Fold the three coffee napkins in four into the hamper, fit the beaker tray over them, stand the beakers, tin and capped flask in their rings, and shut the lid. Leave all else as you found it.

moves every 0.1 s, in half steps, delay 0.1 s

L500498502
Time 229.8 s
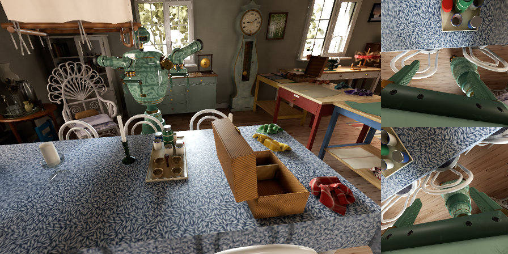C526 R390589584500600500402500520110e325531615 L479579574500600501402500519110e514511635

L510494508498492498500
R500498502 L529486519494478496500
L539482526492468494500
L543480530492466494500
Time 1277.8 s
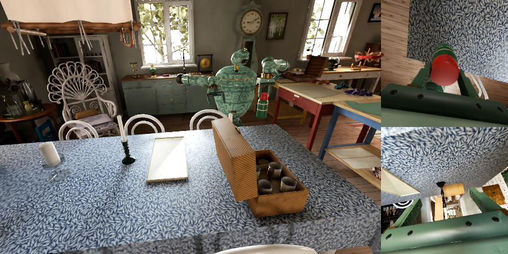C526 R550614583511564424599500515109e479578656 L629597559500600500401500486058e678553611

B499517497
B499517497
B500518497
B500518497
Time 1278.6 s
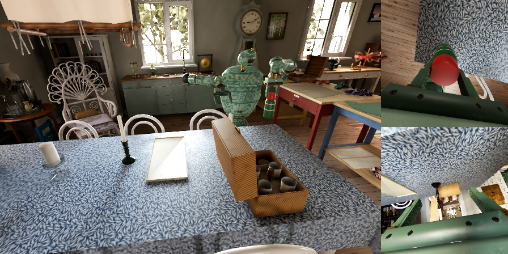C526 R563614583510564424599500513109e493578657 L642596558500600500401500487058e692553609

B500517497
B500518497
B499518497
B499517497
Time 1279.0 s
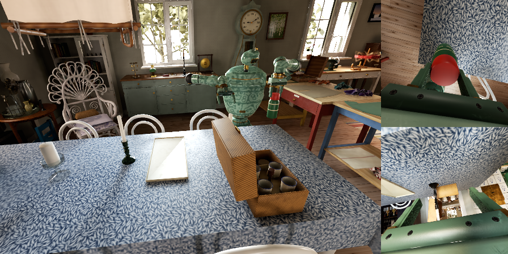C526 R569614583510564424599500512109e498578657 L647597557500600500401500488058e697553608

B499516498
B500516498
B500516497
B499516497
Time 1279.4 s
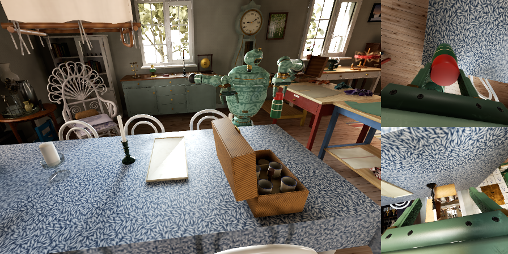C526 R575614582509564424599500512109e505578657 L653596556500600500401500489058e703553606

B499515498
B499514498
B500514498
B500514498
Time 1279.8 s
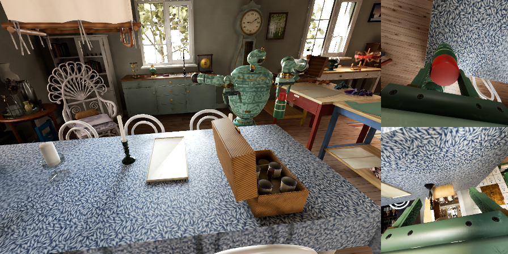C526 R580614582509564424599500511109e511578658 L658596555500600500401500489058e709553605

B499513498
B499512498
B500511498
B500510498
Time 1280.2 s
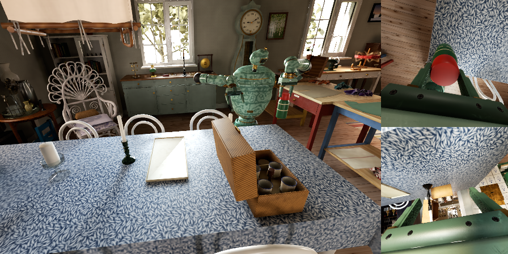C526 R585614582508564424599500510109e516578658 L663596555500600500401500490058e714553604

B500509498
B500509499
B499508499
B499507499
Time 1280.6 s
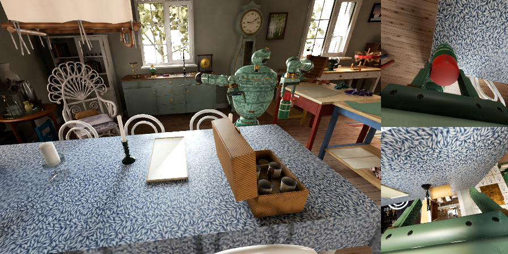C526 R588614582508564424599500510109e520578658 L666596554500600500400500490058e717553603

B500506499
B500505499
B500505499
B500504499
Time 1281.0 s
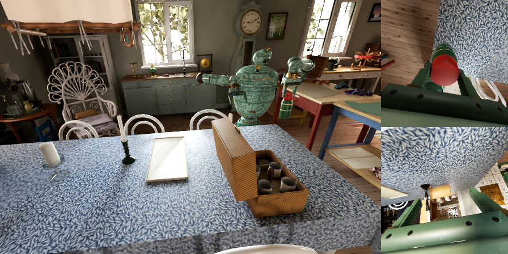C526 R591614582507564424600500510109e523578658 L668597553500600500400500491058e720553603

B500503500
hold
hold
B500501499
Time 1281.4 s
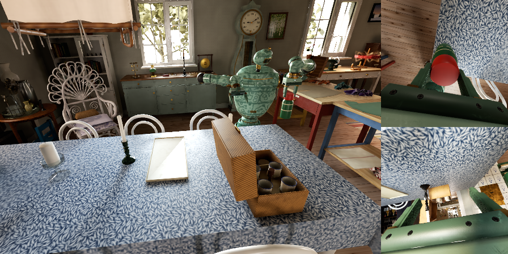C526 R592614582507564424600500510109e524578658 L669596553500600500400500491058e721553603

hold
hold
B500500499
hold
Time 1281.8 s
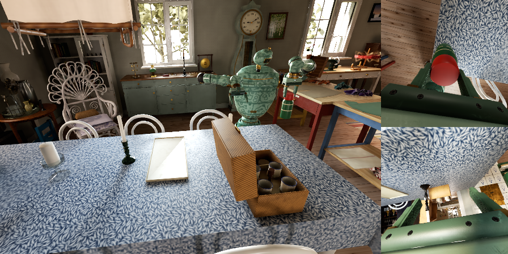C526 R592614582507564424600500509109e524578658 L669596553500600500400500491058e721553602

B500501499
B500502498
B499502498
B499502498
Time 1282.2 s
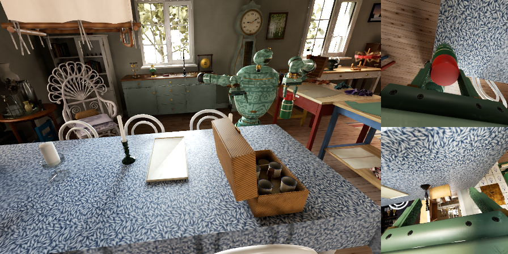C526 R592614582507564424600500509109e524578659 L669597553500600500400500492058e721553602

B500503497
B500503496
B500503496
B500503496
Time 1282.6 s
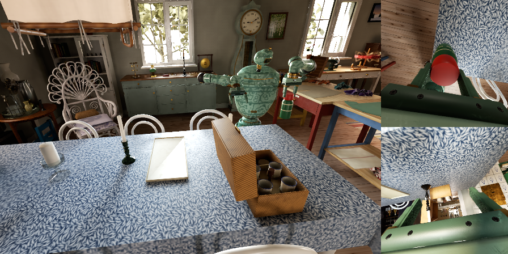C526 R592614582506564424600500508109e525578660 L668597553500600500400500492058e721553602

B500504496
B499504495
B499504495
B500505495
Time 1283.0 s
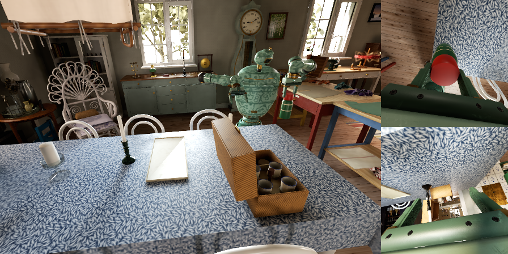C526 R591614583505564424600500507109e526578661 L668597553500600500400500494058e721553601

B500505494
B500505494
B499505494
B499505494
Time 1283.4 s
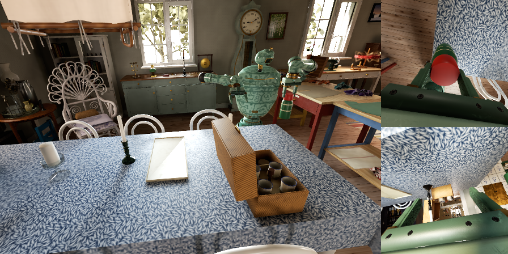C526 R591614584504564424600500505109e528578664 L667597552500600500400500496058e722553599

B500505494
B500505494
B500506493
B499506493
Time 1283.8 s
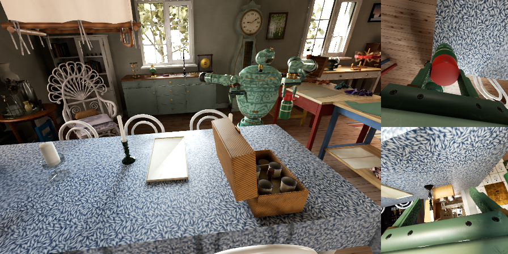C526 R591614585502564423600500503109e529578666 L666597552500600500400500498058e722553597

B499505494
B500505494
B500506493
B499506493
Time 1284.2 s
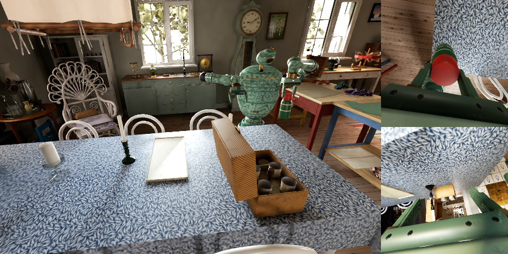C526 R591614586501564423600500501109e530578668 L666596552500600500400500499058e722553597

B499505494
B500505494
B500505494
B500505494
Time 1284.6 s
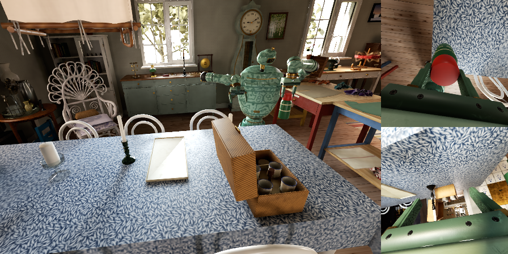C526 R591614588499564423600500499109e532578670 L665596551500600500400500501058e722553595

B499505495
B499504495
B500504495
B500504495
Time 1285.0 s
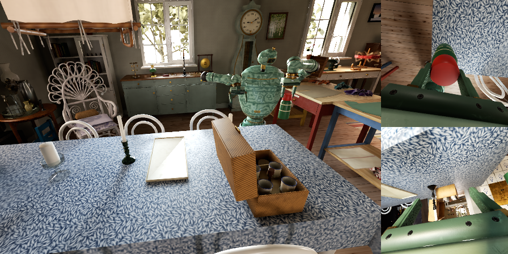C526 R591614589498564423600500497109e533578673 L665596551500600500400500503058e722553594

B500504495
B500504496
B500503496
B499503497
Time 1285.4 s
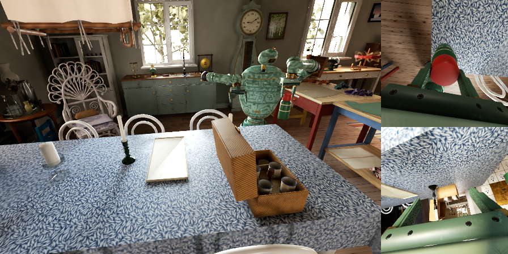C526 R591614589497564423600500496109e535578674 L664596551500600500400500504058e722553593

B499503497
B500502497
hold
B500501498
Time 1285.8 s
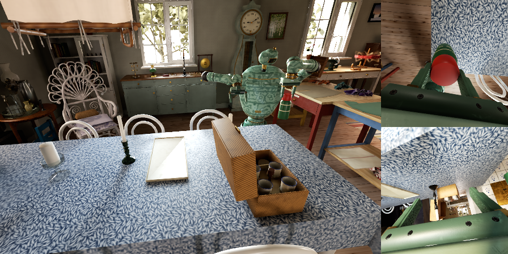C526 R591614590497564423600500495109e535578675 L664596551500600500400500505058e722553592

hold
B500501499
hold
B500501499
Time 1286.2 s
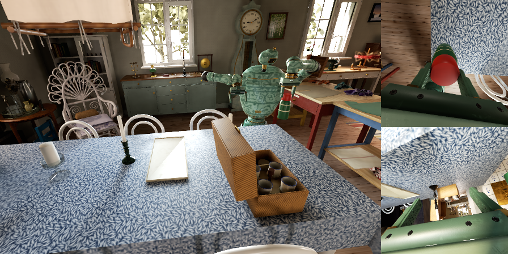C526 R591614590496564423600500495109e535578675 L664596551500600500400500505058e722553592

B500503497
hold
hold
B500500499
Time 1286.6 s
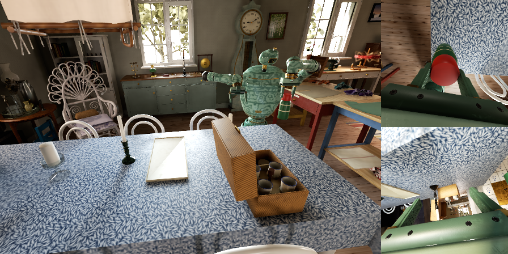C526 R592614590496564424600500494109e536578676 L664596551500600500400500506058e722553591

B500501499
B499502499
B499502498
B500502498
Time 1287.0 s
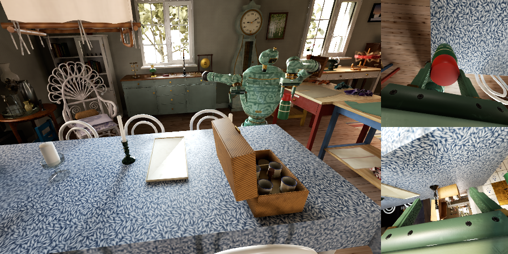C526 R592614591495564424600500494109e537578677 L664596551500600500400500506058e723553591

B500502497
B500502497
B500503497
B500503496
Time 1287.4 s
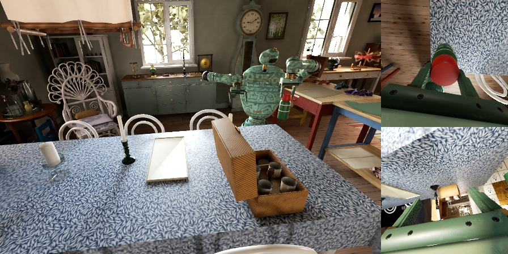C526 R591614591495564424600500493109e537578677 L663596550500600500400500507058e723553590

B500503496
B500504496
B499504495
B499504495
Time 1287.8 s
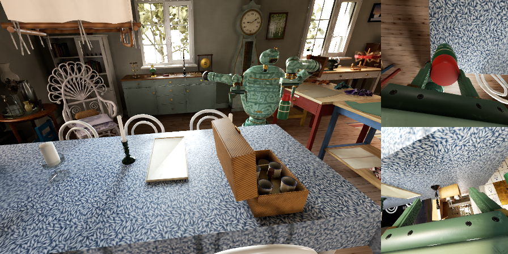C526 R591614592494564424600500492109e538578678 L663596550500600500400500508058e723553590

B500505495
B500505494
B500505494
B499505494
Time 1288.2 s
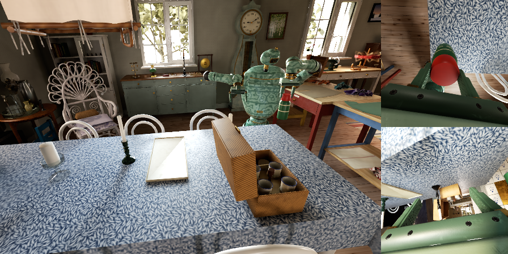C526 R592614592493564424600500490109e540578680 L662597550500600500401500510058e723553589

B499505494
B500505494
B500505493
B499506493
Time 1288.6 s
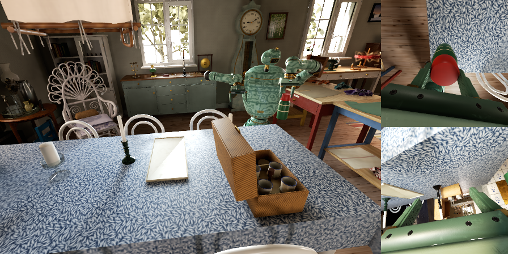C526 R592614594491564424599500488109e542578683 L661597550500600500401500512058e723553587

B499506494
B500505494
B500505493
B500506493
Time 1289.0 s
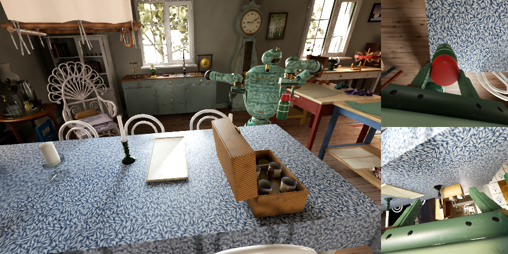C526 R592614595490564424599500487109e543578684 L661596550500600500401500514058e723553586

B499506494
B499505494
B500505494
B500505494
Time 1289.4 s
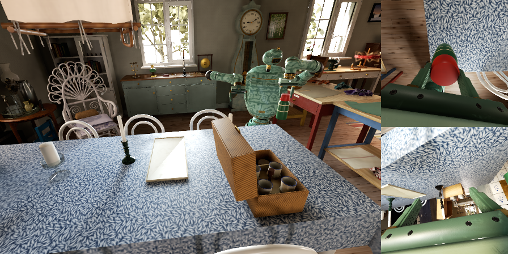C526 R592614596488564424599500484109e546578687 L660596549500600500401500516058e723553584

B499505494
B499505494
B500504495
B500504495
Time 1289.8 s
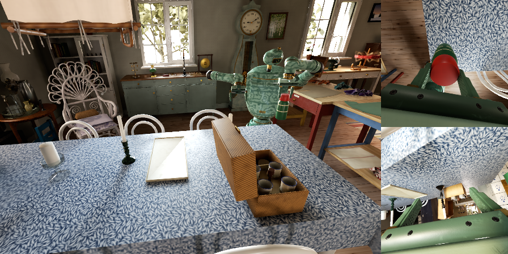C526 R592614597487564424599500483109e547578688 L659596549500600500402500517058e723553583

B500504495
B500504496
B500504496
B499503496
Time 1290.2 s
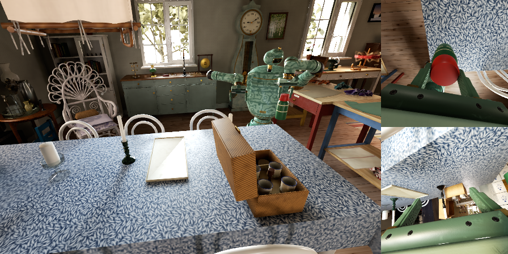C526 R592614598486564425598500482109e548578689 L659596549500600500402500519058e723553582

B499503497
B500502497
B500502497
hold
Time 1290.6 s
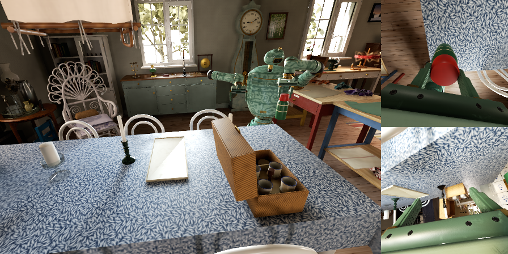C526 R592614598485564425598500481109e549578691 L659596549500600500402500520058e722553581

B500502498
hold
hold
hold
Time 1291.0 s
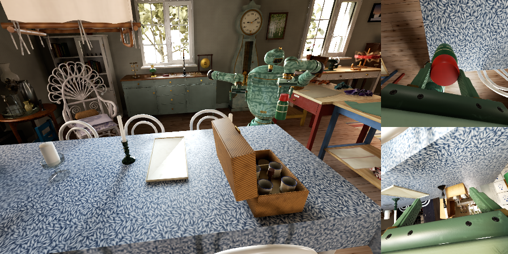C526 R593614598485564425598500480109e550578691 L658596549500600500402500520058e722553581

hold
B500501499
hold
B500501499
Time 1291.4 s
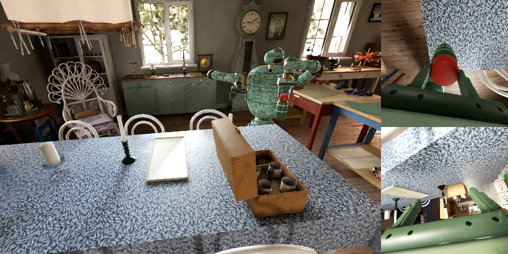C526 R593614599485564425598500480109e550578691 L658596549500600500402500520058e722553581

B500501498
B500502497
B500503497
B499503497
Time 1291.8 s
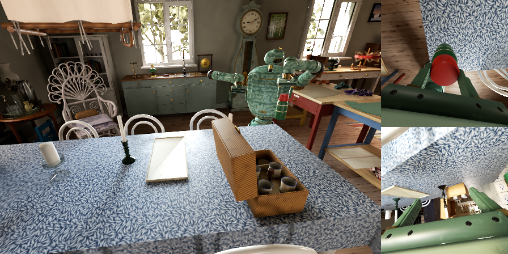C526 R593614599484564425598500479109e551578692 L658596549500600500402500521058e722553580

B499503497
B500503496
B500503496
B500504496
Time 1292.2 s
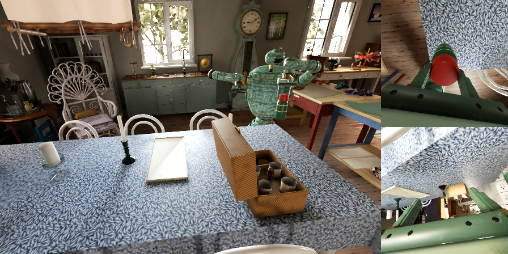C526 R593614600484564425598500478109e552578693 L658596549500600500402500522058e722553580

B500504495
B499504495
B499505495
B500505494
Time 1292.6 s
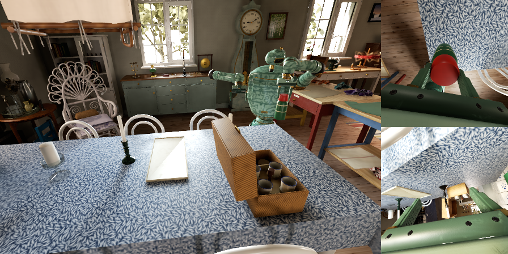C526 R593614600483564425597500477109e553578694 L657597549500600500403500523058e722553579

B500505494
B500505494
B499505494
B499505494
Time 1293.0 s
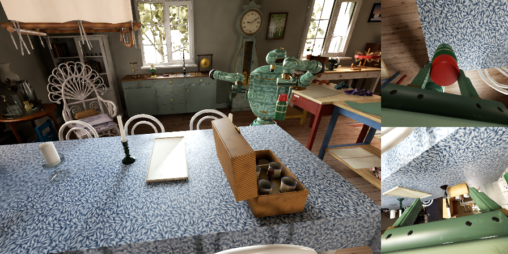C526 R593614601481564426597500475109e555578696 L656596548500600500403500525058e722553577

B500505493
B500506493
B499506494
B499505494
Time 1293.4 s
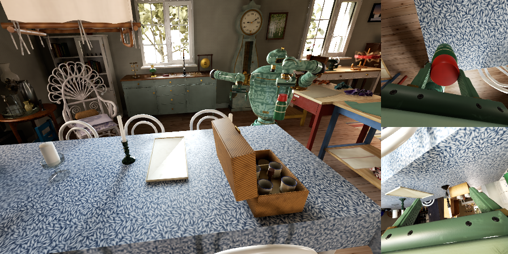C526 R593614602480564426596500473109e557578698 L655597548500600500404500527058e722553576

B500505493
B500506493
B500506494
B499505494
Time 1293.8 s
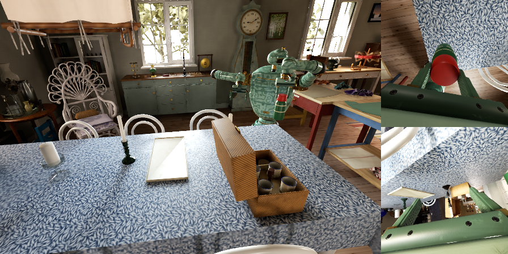C526 R594614603478564427596500472109e559578699 L655597548500600500404500529058e722553574

B499505494
B500505494
B500505494
B500505495
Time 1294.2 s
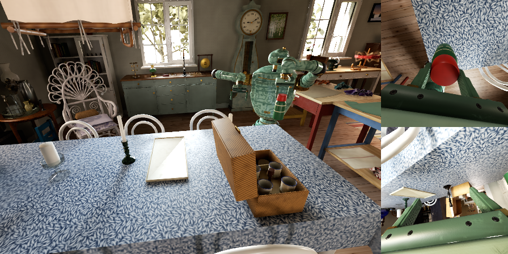C526 R594614604477564427595500470109e562578701 L654596548500600500405500531058e721553573

B500504495
B499504495
B499504495
B500504496
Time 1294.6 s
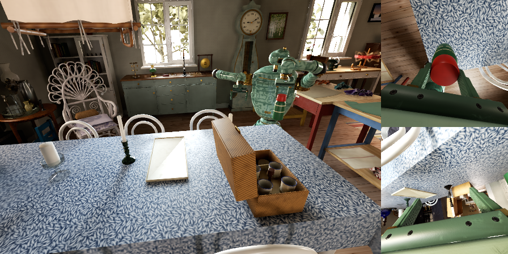C526 R594614605476564427595500468109e564578703 L654596548500600500405500532058e721553572

B500503496
B500503496
B500503497
B500502497
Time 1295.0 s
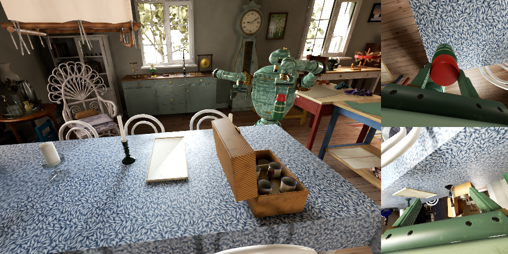C526 R595614606475564428594500467109e565578703 L653596548500600500406500533058e721553571

B500502498
B500502498
hold
hold
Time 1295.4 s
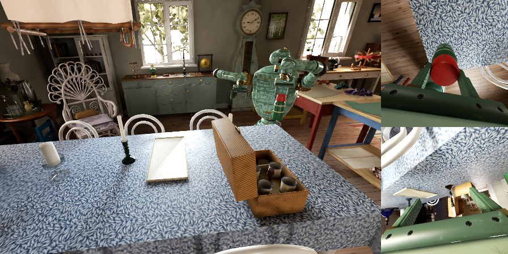C526 R595614606474564428594500467109e566578704 L653596548500600500406500534058e721553570

hold
B499500499
B499501499
hold
B500501499
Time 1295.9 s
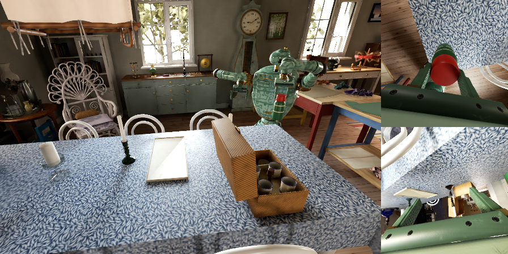C526 R595614607474564428594500466109e566578704 L653596548500600500406500534058e721553570

B500501498
B500502498
B500502498
B500502497
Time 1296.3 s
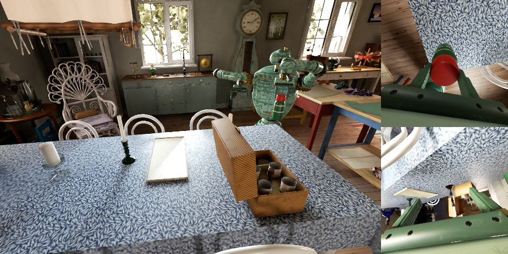C526 R595614607474564428594500466109e566578705 L653596548500600500406500534058e721553570

B500503496
B500504496
B500504496
B500503496
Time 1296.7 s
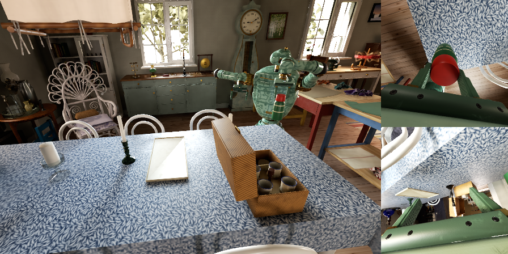C526 R595614607473564428594500465109e568578706 L652596548500600500406500535058e721553569

B499504495
B499504495
B500504495
B500505495
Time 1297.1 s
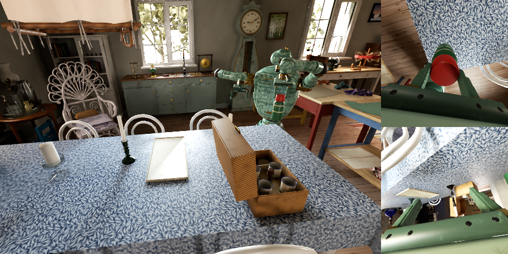C526 R595614608472564429593500464109e569578707 L652596548500600500407500537058e720553568

B500505494
B499505494
B499505494
B500506493
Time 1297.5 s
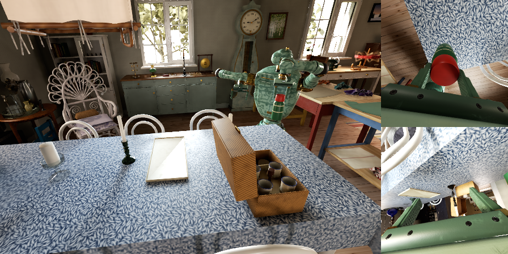C526 R596614609471564429593500462109e571578708 L651597548500600500408500538058e720553567

B500506493
B499505494
B499505494
B500506493
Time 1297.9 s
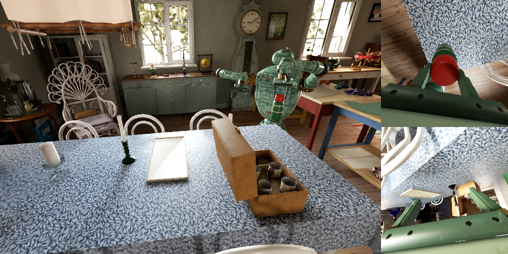C526 R596614610470564430592500460109e574578709 L650597548500600500408500540058e720553566

B500506493
B500505494
B499505494
B499505494
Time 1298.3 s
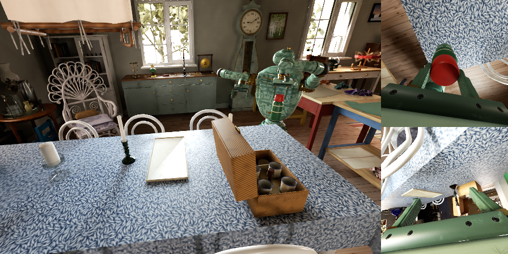C526 R597614611468564430591500459109e576578711 L650597547500600500409500542058e719553564

B500505494
B500505494
B500505494
B499505494
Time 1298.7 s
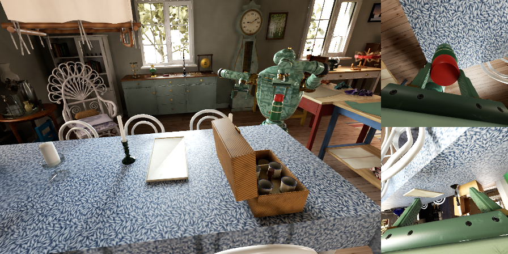C526 R597614612467564431590500457109e578578712 L649597548500600500410500543058e719553563

B499505495
B500504495
B500504496
B500504496
